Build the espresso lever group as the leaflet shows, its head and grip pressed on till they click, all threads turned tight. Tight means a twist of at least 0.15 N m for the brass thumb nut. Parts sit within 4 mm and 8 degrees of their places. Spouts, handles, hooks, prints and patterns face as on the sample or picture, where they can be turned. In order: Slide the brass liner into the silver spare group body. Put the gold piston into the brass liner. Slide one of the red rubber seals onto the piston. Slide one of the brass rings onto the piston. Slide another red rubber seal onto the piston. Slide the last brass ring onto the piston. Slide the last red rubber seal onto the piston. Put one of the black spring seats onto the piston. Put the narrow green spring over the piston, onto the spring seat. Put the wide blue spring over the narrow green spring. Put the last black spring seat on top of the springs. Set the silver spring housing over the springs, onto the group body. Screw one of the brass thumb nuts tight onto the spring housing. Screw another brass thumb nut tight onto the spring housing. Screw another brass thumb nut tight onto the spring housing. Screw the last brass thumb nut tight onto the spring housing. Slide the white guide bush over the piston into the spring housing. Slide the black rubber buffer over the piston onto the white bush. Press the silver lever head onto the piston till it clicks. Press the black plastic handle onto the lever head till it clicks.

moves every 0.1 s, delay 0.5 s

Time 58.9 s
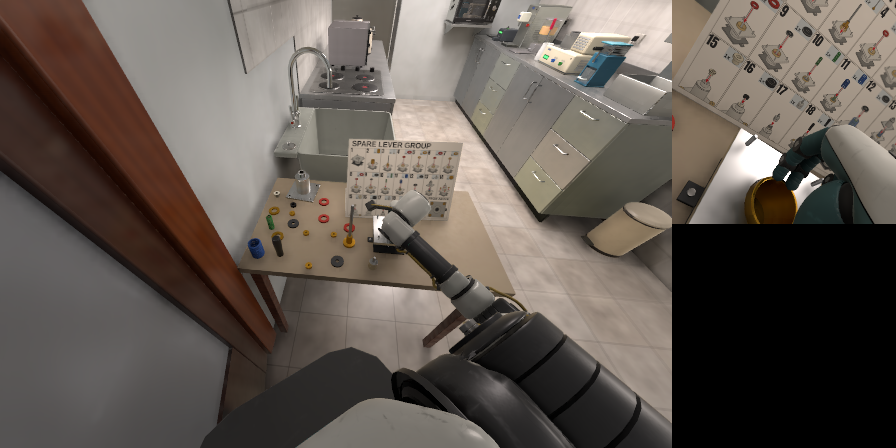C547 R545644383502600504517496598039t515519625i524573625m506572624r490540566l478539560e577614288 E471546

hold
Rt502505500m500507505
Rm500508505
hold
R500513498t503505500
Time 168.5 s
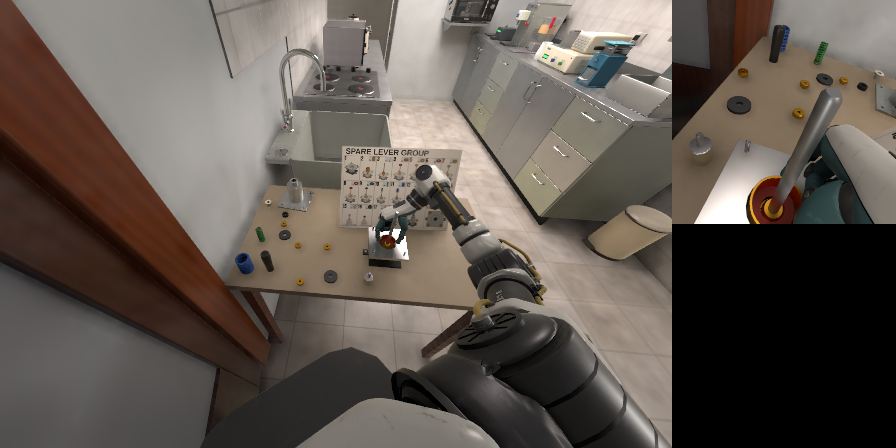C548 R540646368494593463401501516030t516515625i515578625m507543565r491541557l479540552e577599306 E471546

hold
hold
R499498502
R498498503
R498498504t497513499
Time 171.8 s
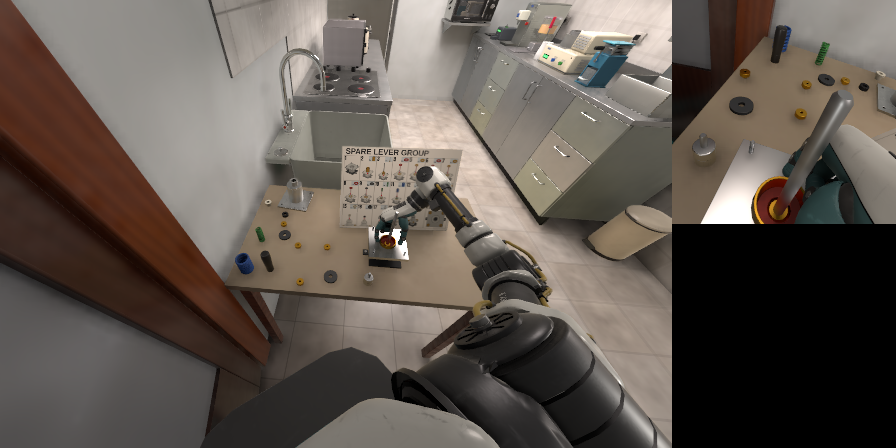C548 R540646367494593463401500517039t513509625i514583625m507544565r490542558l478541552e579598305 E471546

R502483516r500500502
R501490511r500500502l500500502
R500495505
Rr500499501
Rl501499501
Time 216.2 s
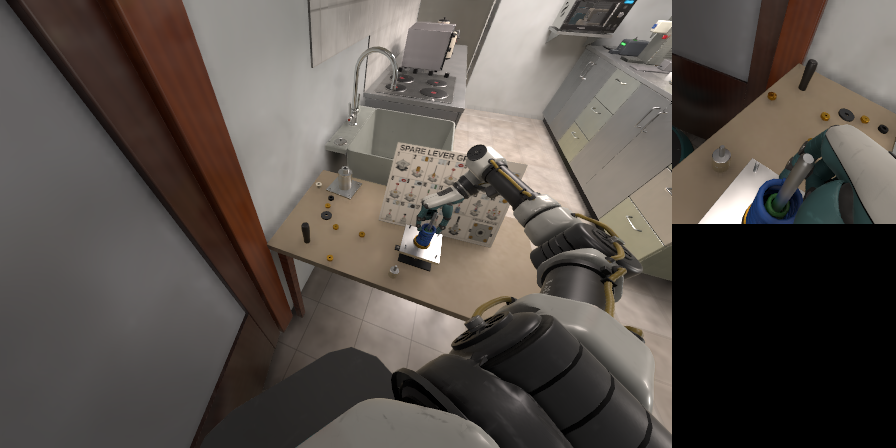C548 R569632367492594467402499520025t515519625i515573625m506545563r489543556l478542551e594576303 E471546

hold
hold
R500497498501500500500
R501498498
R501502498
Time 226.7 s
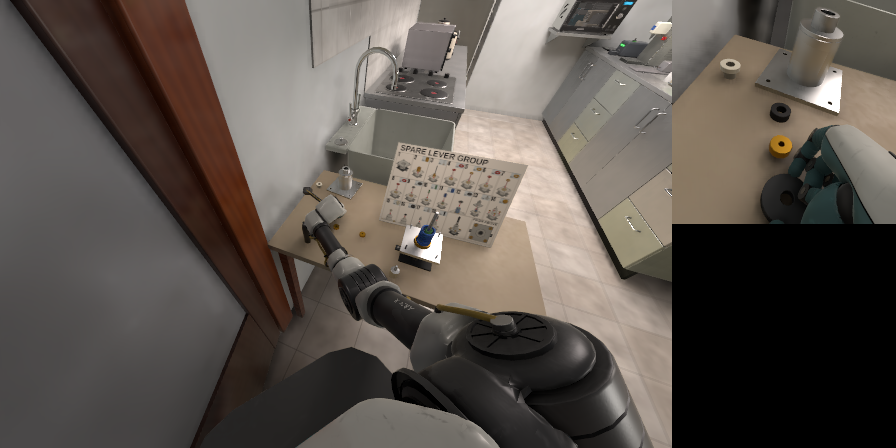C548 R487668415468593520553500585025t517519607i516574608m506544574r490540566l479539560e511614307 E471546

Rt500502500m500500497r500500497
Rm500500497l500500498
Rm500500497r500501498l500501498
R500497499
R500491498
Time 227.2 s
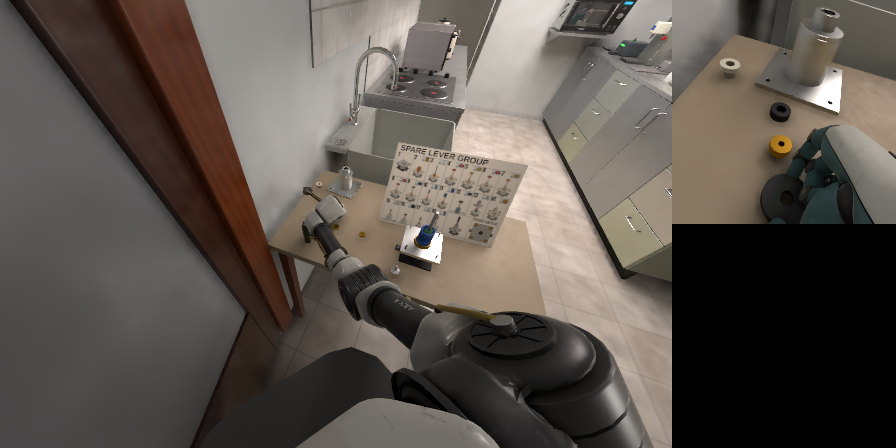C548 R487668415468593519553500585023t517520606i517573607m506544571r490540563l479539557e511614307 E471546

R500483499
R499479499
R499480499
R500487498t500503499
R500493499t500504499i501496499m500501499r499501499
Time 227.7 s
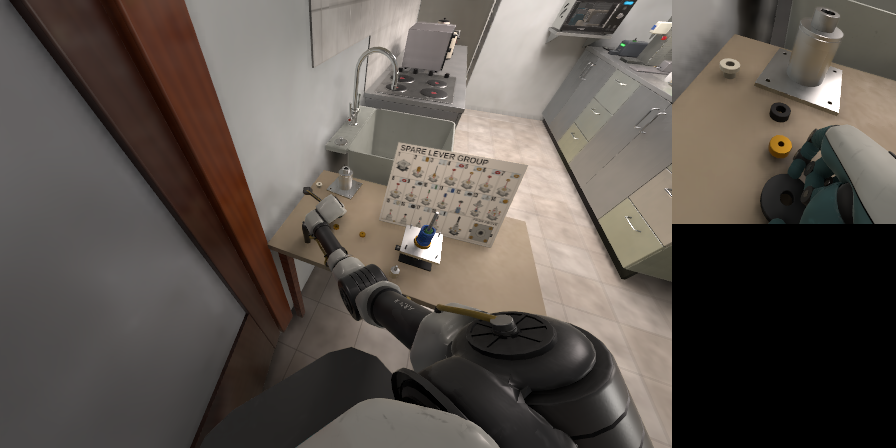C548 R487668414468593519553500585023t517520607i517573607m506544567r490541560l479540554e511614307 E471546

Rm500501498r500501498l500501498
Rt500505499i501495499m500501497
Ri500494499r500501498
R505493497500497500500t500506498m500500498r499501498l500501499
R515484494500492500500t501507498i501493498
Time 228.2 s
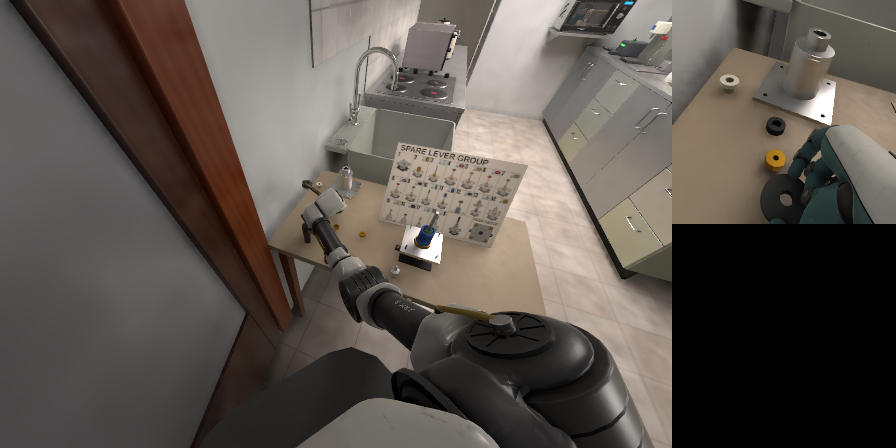C548 R487661414468593520553500585023t517520607i517573607m506544567r490541560l479540554e511615306 E471546

R527475491500487500500
R534468488500482500500
R538464486500479500500
R539462485500478500500
R539462485500478500500
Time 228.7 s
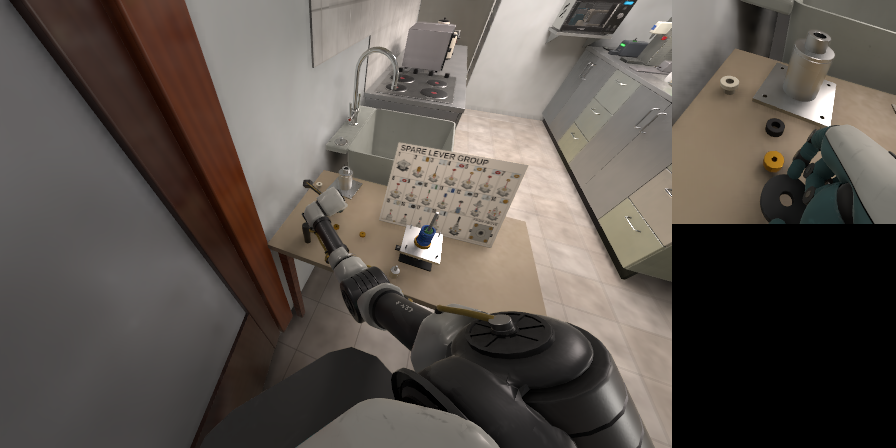C548 R488660414468593519550500586024t517520607i517573608m506545563r490543557l478542552e512616306 E471546

R539462486500478500500
R539463486500479500500
R540462486499479500500
R540462486499478500500
R540461486500478501500
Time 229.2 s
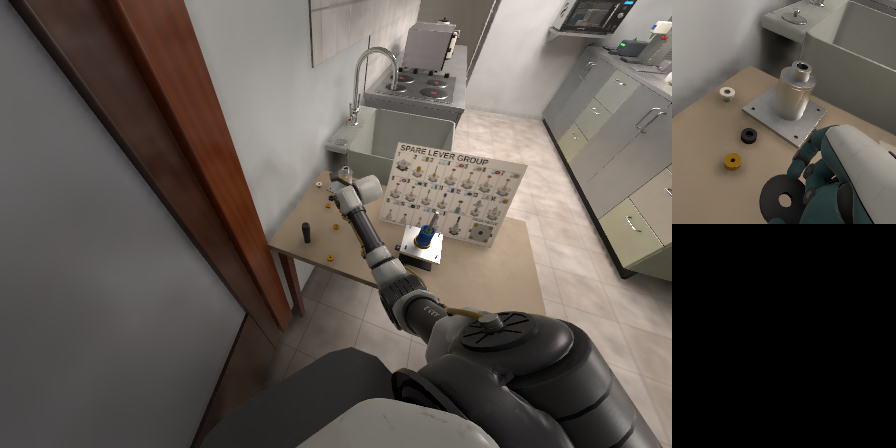C548 R505644408464593508521500598023t517520607i517573608m506545563r489543557l478542551e534620303 E471546

R540461486500479501500
R539462486499479501500
R539462486499479500500
R540461486500479501500
R540461486500479501500
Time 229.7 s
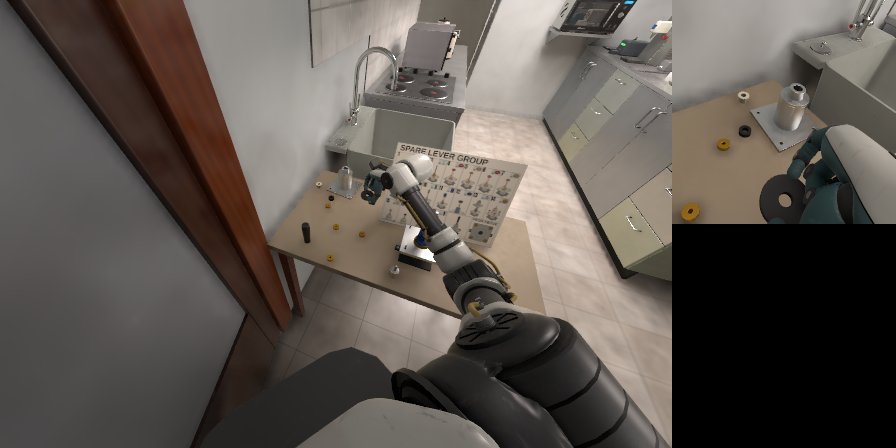C548 R524627401464593494484500599023t517520607i517573608m506545563r489543557l478542551e567608305 E471546

R540461486500480501500
R537465485500479501500
R534473483500479500500
R529484480500479500500
R525494477500479500500
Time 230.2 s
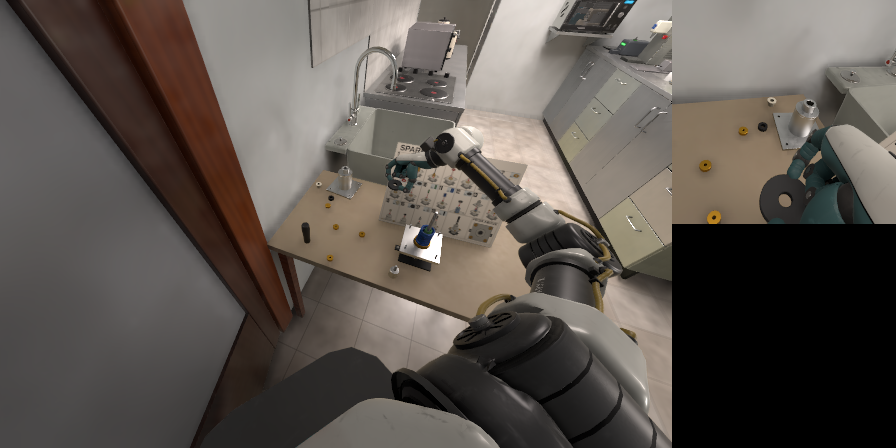C548 R543610393468593481450500586023t517520607i517573608m506545563r489543557l478542551e592579305 E471546

R519504474500479500500
R514513471499479500500
R510521469499479500500
R508526468500479500500
R506524471500482500500
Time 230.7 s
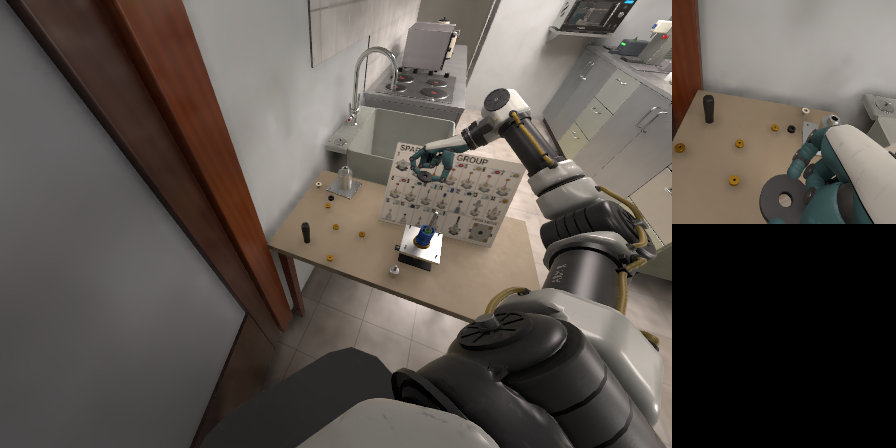C548 R560598385477593471422500563023t517520607i517573608m506545563r489543557l478542551e594567306 E471546

R504519476500486500500
R502511484500491500500
R501504492
hold
hold
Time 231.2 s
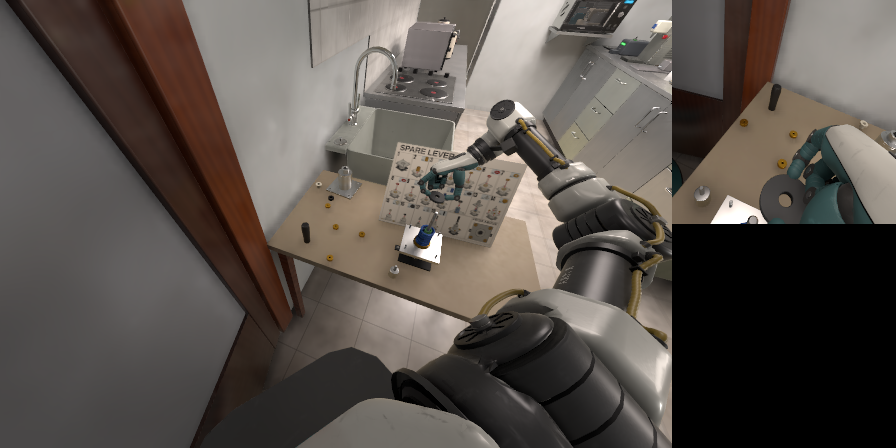C548 R567607371488593465405500531023t517520607i517573608m506545563r489543557l478542551e597564304 E471546

R499498498
hold
R499499498
R499504499
R500511500
R500520500
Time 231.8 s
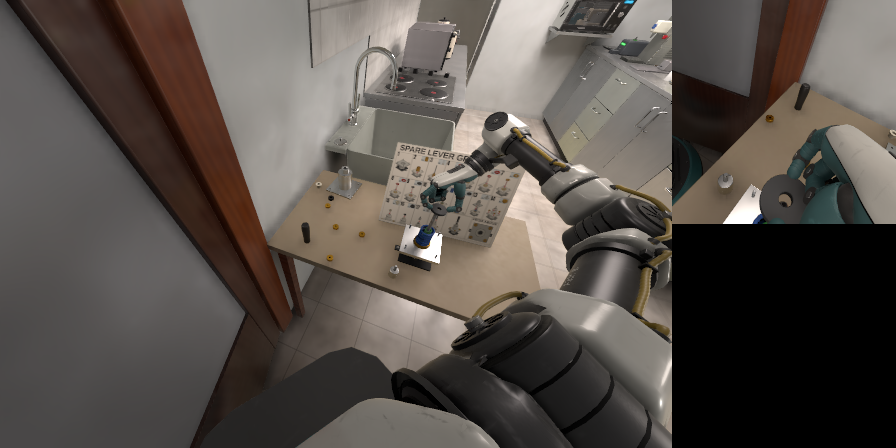C548 R568612366492593463402500521023t517520607i517573608m506545563r489543557l478542551e598562302 E471546

R500527499
R499534498
R499535498
R499530499
R499520499
R499510499t499504499i500495499
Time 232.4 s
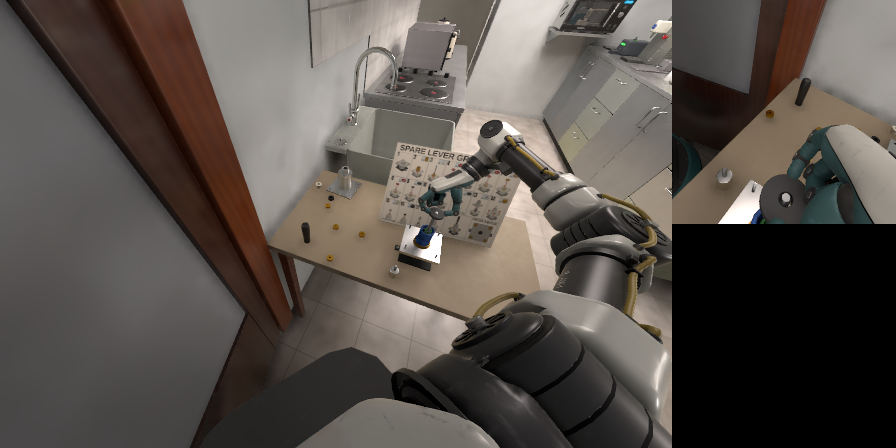C548 R568618367492593463402499521023t517520607i517573608m506545563r489543557l478542551e597567303 E471546

Ri500496499m500500501r500500501l500499501
Rt499503499m500500502
Rt500504499r500499502
Rt500503499m500500502l501499501
Rt499502500i500498500m500500501
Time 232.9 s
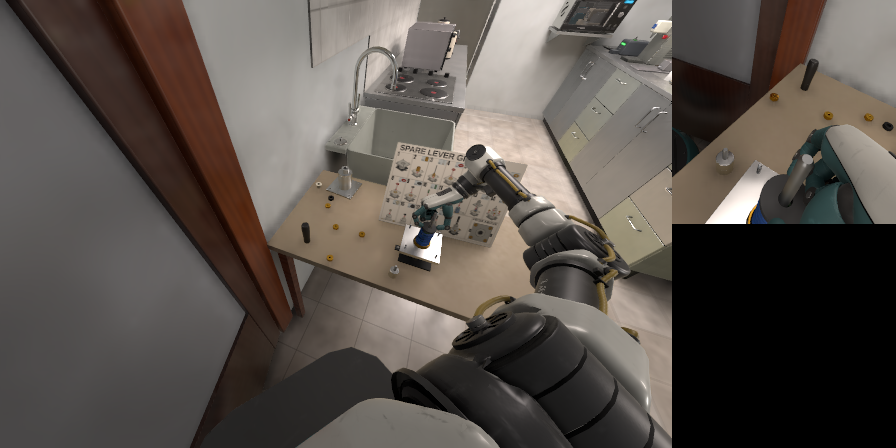C548 R568633367492593463402499521023t517520607i517573608m506545563r489543557l478542551e593578303 E471546

Rt499500500i500499500m500500499r500501499l500501500
Rt500498500i500502500l500501499
Rt499496500i500504499
Rt499495501i499505499
Rm500499503r500500502l500499502
Rm500500506l500499504
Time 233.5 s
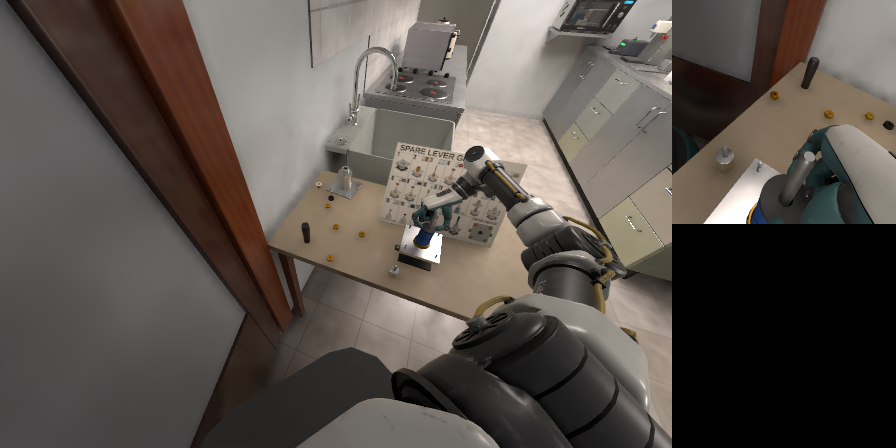C548 R568633367492593463402500521023t517520607i516573608m506545565r490542559l478540553e592579304 E471546

Rm500499507r500497504
Rm500500506r500499503l501499504
Rt500501499m500500504r500500503l501499503
Rr500501503l501499503
Rm500500502r500500502
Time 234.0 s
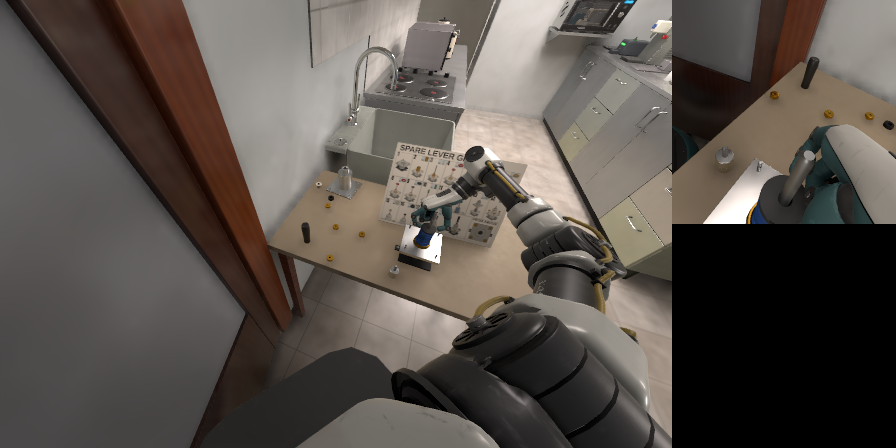C548 R568633367492593463402500521031t516515607i516578607m506544565r490543558l478541552e592579304 E471546

Rr500500502
Rr500499501
Rr500499501
R499498498r500499501
hold
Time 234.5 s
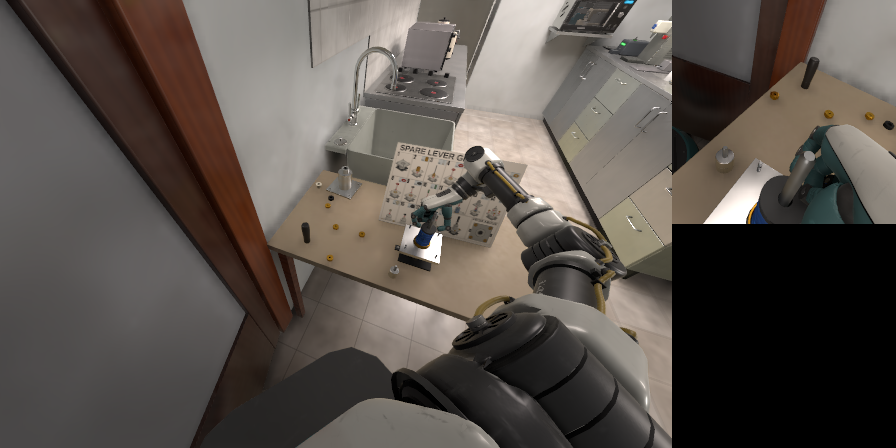C548 R568633367492593463402500521030t516516607i516578607m506544573r490541564l478539559e592579304 E471546

hold
R500486503
R501475509
R503474516
R503482518
R501490512
hold
R499498498500499499500
hold
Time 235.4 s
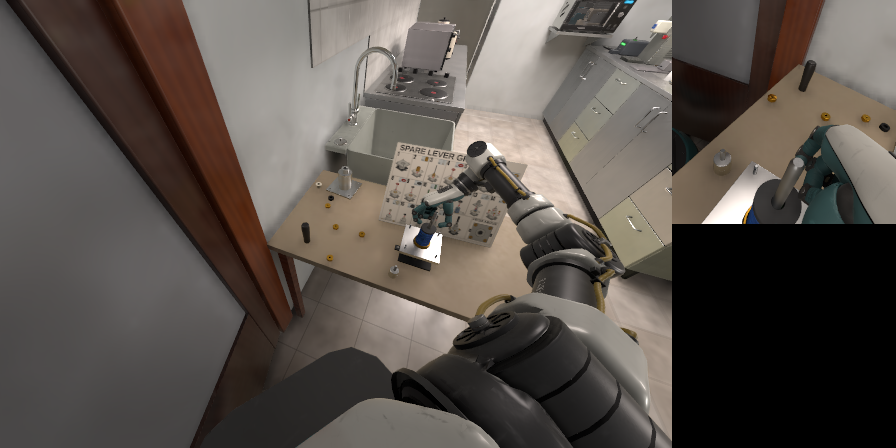C548 R569629369492593464402500521030t516516607i516579607m506544574r490540566l479539559e591578305 E471546

hold
hold
Rt500499501i500501502
Rt501495508i501507510m499501511
Rt502487515i502517516m498512532
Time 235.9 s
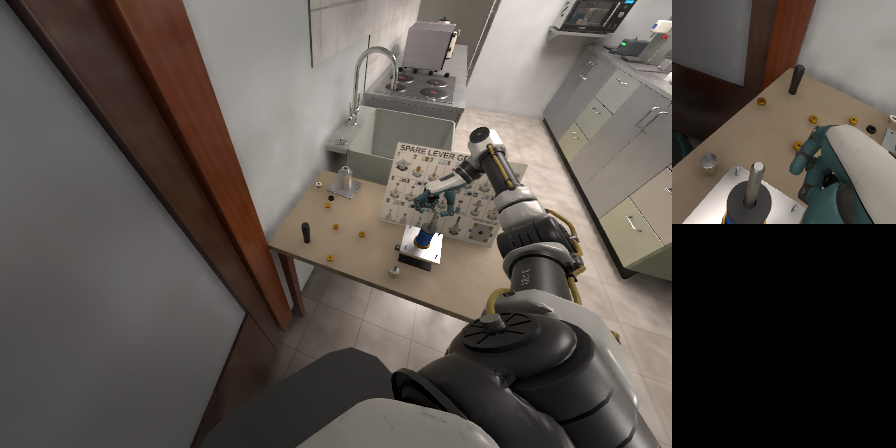C548 R570625374492593463402500521030t516516607i516579607m506544574r490540566l479539559e585581311 E471546

Rt498478515i505522514m499541547
Rt498478508i505515507m501554538
Rt499486501i506506501m502549517
Rt499493499i504503499m502527502
Rm500512499
Rm500504500
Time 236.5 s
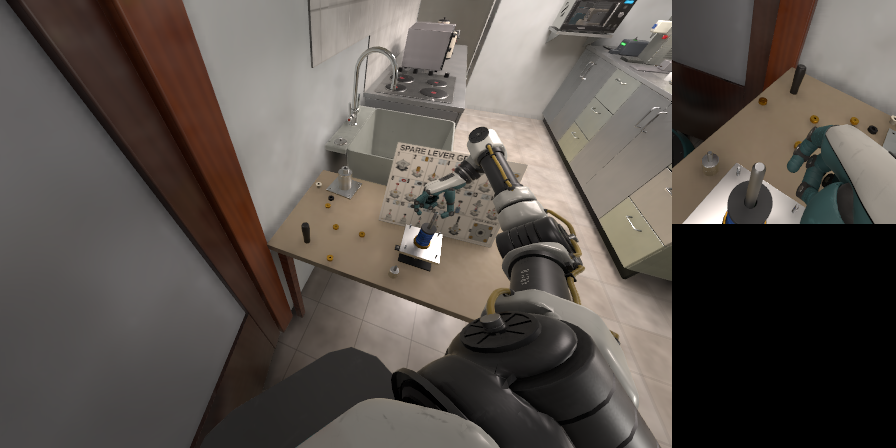C548 R570625374493593463402500520041t518511615i516588618m505545588r490540566l479539559e585581311 E471546

hold
Rt500501500i500499500m500499500
R493496504501503499500t500512501i500484501m500488500
R483494512503507498500t500516501i500484501
R471492522505510498500t500515501i500486501m500488500
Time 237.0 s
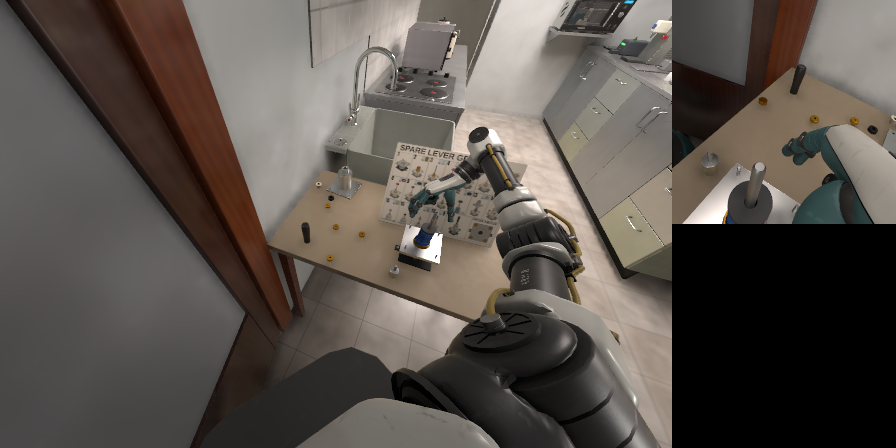C548 R570625374493593463402500520096t515488623i524605624m506605625r490540566l479539559e585581311 E471546

R462492529506513497500t500513500i500487500m500488500
R457494533507515496500t500514500i500488500m500488500
R455496534508516496500t500506500i500496500m500488500
R456500535508517496500t500504500i500497500m500495500
R457504534507516496500t500503500i500498500m500495500
R457506534507516496500i500497500m500499500
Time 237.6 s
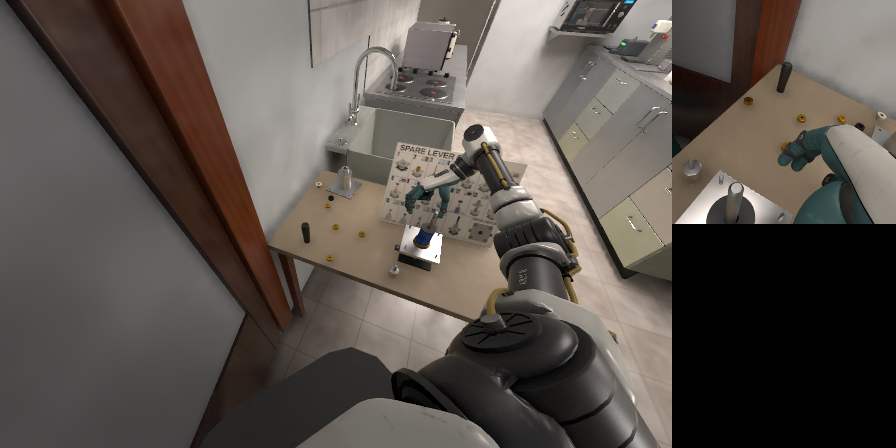C548 R564623379492594467404501528075t515502624i524590625m506594625r490540566l479539559e583582312 E471546

R457507534508516496500m500498500
R457508534508516495500t500503500i500497500m500498500
R457508534508516495500t500501500i500500499m500499500
R456508534507516496500i500501500
R457509533507516496500t500499500
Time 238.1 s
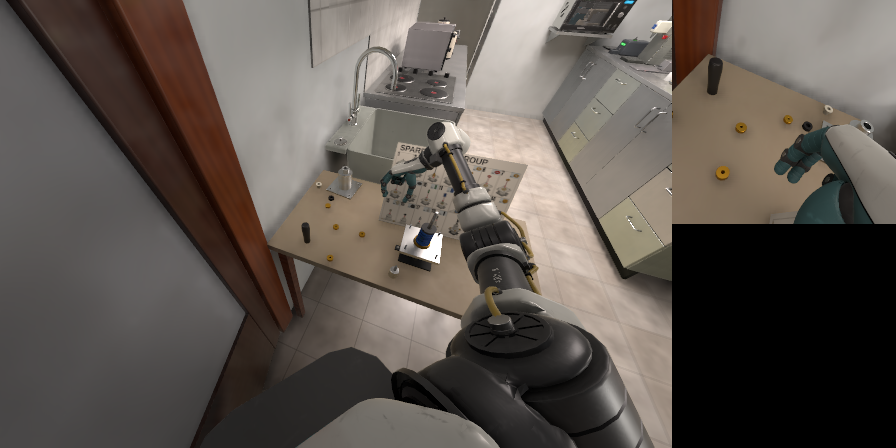C548 R543623397491598480415503552051t515514624i524579625m506580625r490540566l479539559e570590318 E471546

R463508528507513496500
R472506522506510496500
R483503513504507497500
hold
R499499499
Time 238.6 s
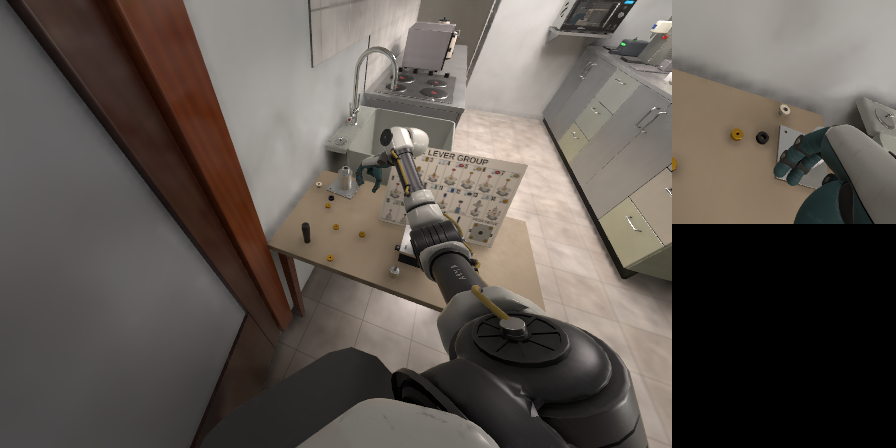C548 R522627416494600494433500574045t515517624i524577625m506578625r490540566l479539559e546596324 E471546

hold
hold
B501500500
B506497500
B515494500
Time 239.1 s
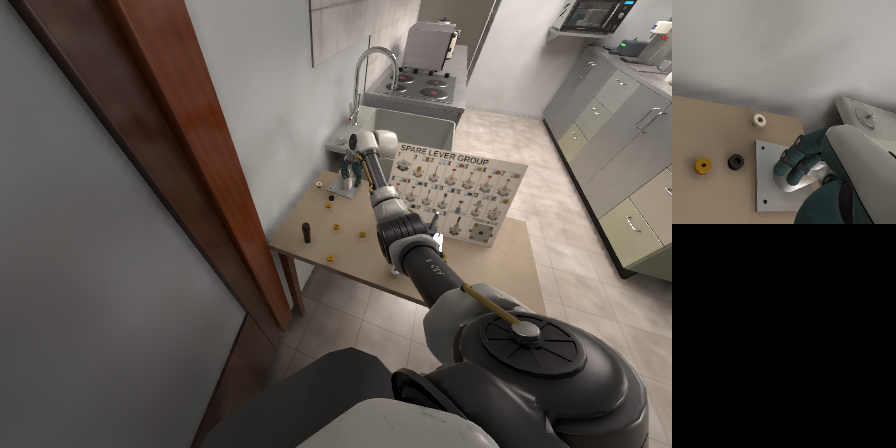C548 R510630426499600502445497584047t515516624i524578625m506578625r490540566l479539559e531594327 E471546

B525490500
B533486500
B537484500
B539483499
R499498499 B538484499
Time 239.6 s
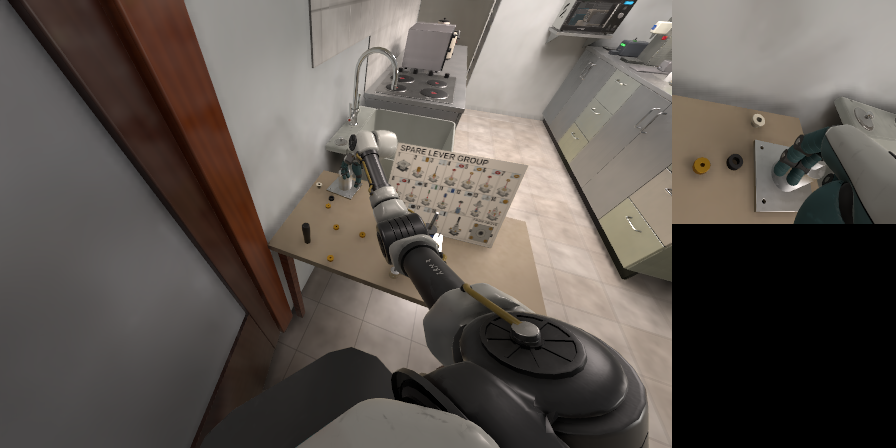C548 R510630426499600503445497584047t515516624i524578625m506578625r490540566l479539559e530594328 E471546

B534486500
B527489500
B519492500
B510496500
hold
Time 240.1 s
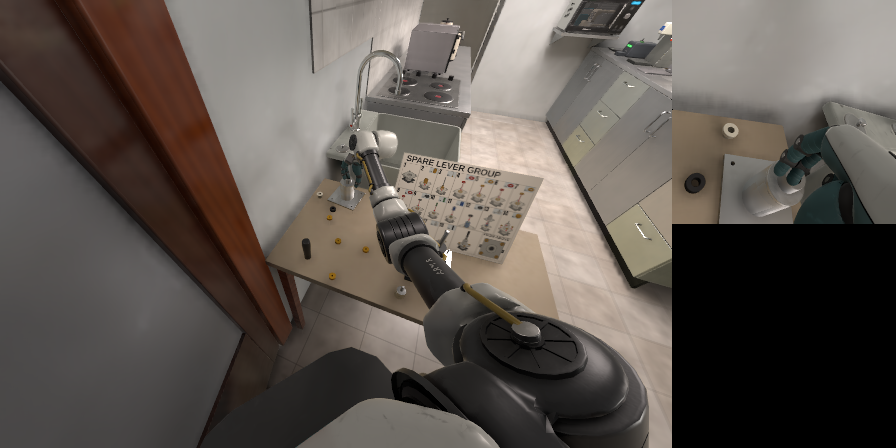C548 R511631426499600502445498584047t515516624i524578625m506578625r490540566l479539559e530594327 E471546

hold
hold
hold
hold
hold
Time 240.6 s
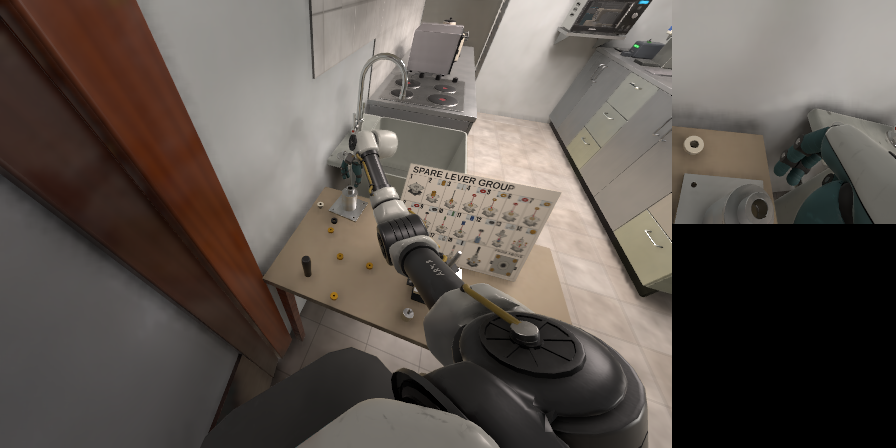C548 R511631425499600502445498584047t515516624i524578625m506578625r490540566l479539559e531595325 E471546

hold
hold
hold
hold
R499498499
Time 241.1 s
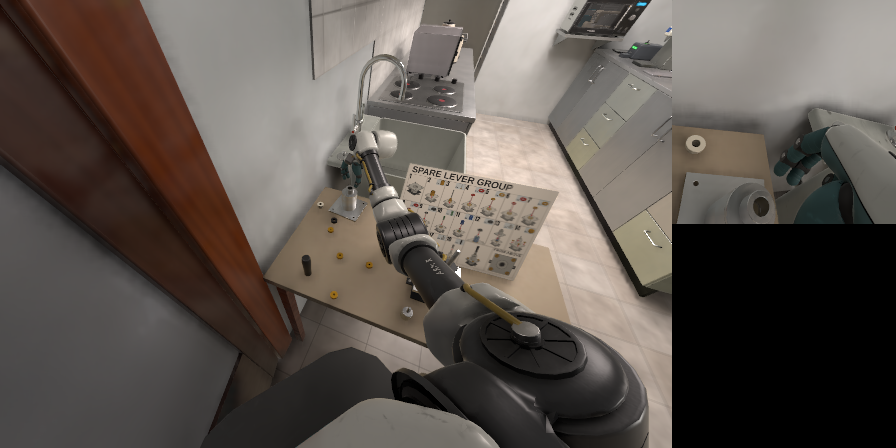C548 R511631426499600502445498584047t515516624i524578625m506578625r490540566l479539559e530594327 E471546

hold
R498498499
hold
hold
hold
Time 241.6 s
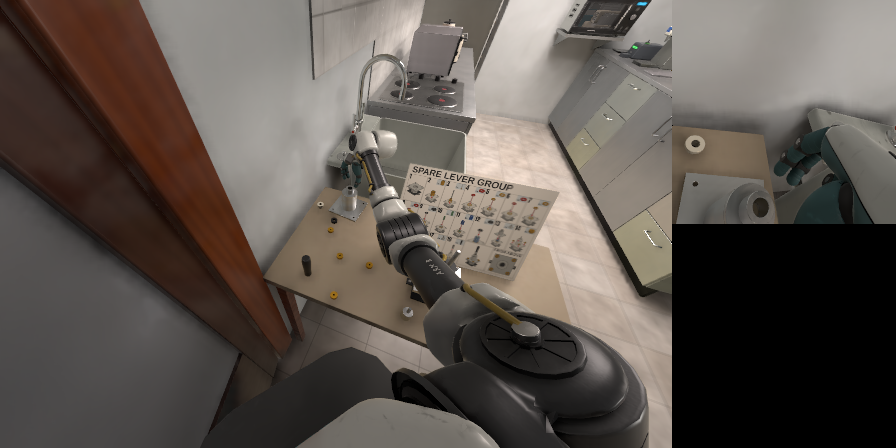C548 R510630426499600502445497584047t515516624i524578625m506578625r490540566l479539559e530594327 E471546

R500505498
R499514498
R499519498
R499518498500500501500
R500515498
R500513498
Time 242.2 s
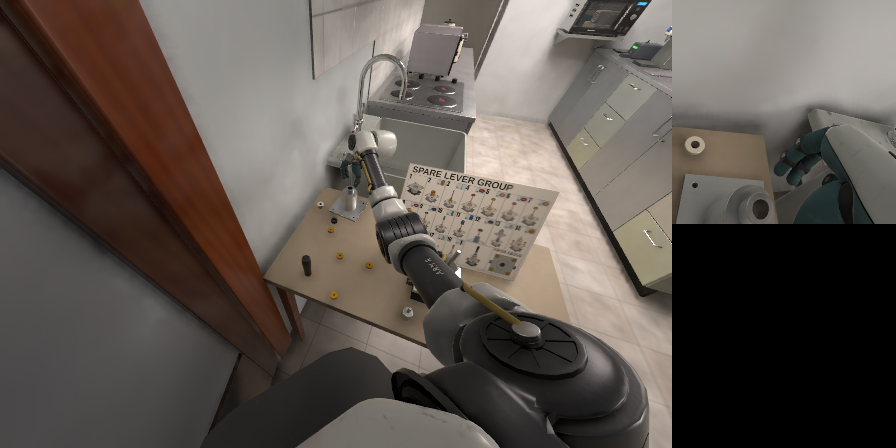C548 R510631426499600502445497584047t515516624i524578625m506578625r490540566l479539559e530594327 E471546

R500508498
hold
hold
hold
Rt500505500i500495500m500495500
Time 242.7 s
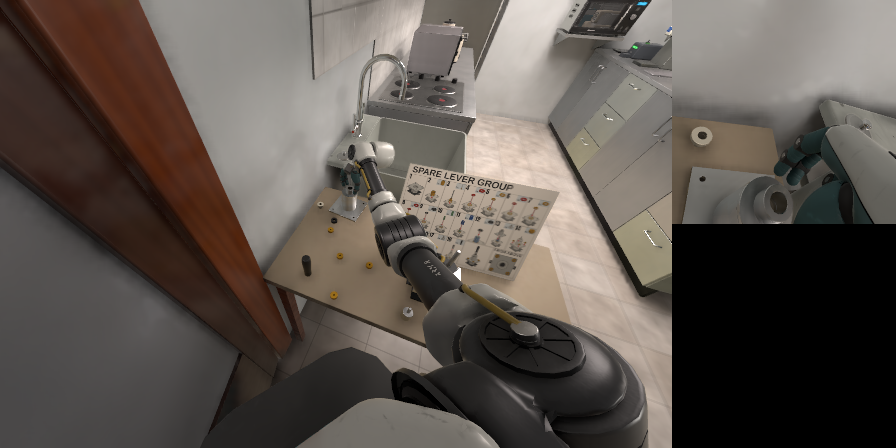C548 R510640426498600502445497583047t515516624i524578625m506578625r490540566l479539559e529595326 E471546

hold
Rt500505500i500495500m500495500
Rt500504500i500495500m500495500
Rt500504500i500495500m500495500
Rt500504500i500495500m500495500
Rt500504500i500495500m500499500
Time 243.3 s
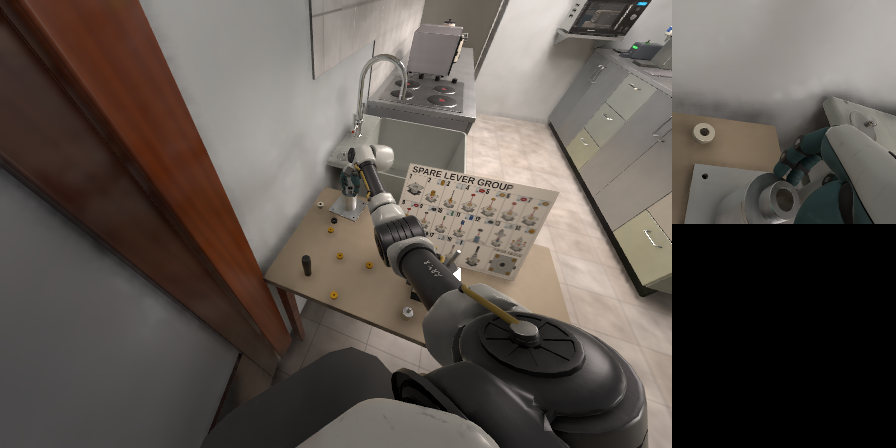C548 R510642426498600502445497583042t515518624i524576625m506575625r490540566l479539559e529595326 E471546

Rt500501500i500494500
Rt500504499i500498499m500497499
Rt501515496i499493498m500492497r500500498l500500498
Rt501517496m500491497r500500497l501500497
Rt502519495i498492498m500491497
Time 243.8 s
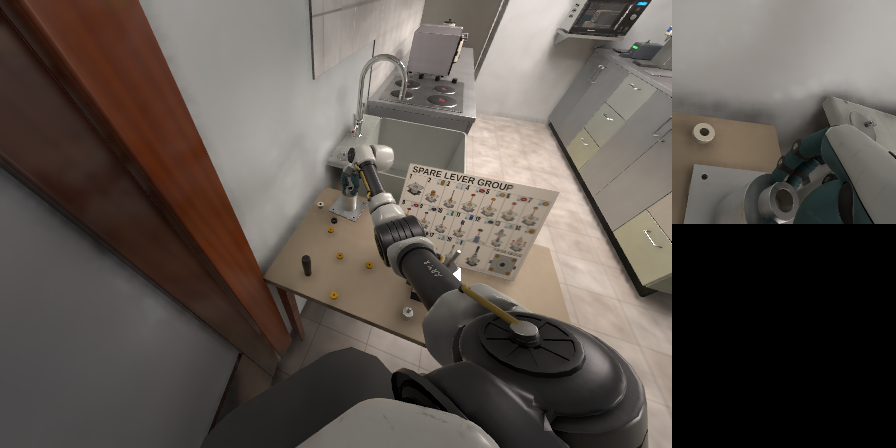C548 R510642426498600502445497583029t515524625i524568626m506569626r490540566l479539559e529595326 E471546

Rt502519495i498491498r500500497l501501497
Rt501520494i498490497m500489496r500500497
R499496498l500500498
R499492498i499490497r500501497l500500498
R499487498
R498479494500499500500t502522493i499489497m499488496r500501497l500501498
R496473489500498500500t502525492i498488497m499487496l500501498
